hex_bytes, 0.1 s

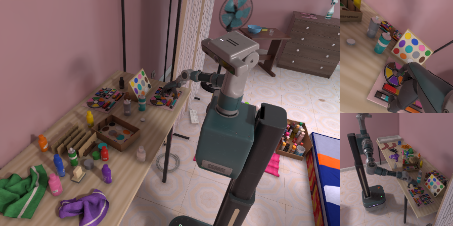R 74 917 1350, 1 100 0, -92 1 39, 40, tips 15 10 116, 15 87 122, 7 43 74, -10 40 66, -21 39 59. Base. Camera 988, 5 61 79, 100 -9 0

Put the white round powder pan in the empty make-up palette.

9247E180D7FF80386DB5C80E82380B80E7B87C0800800800800800800800800800800800800
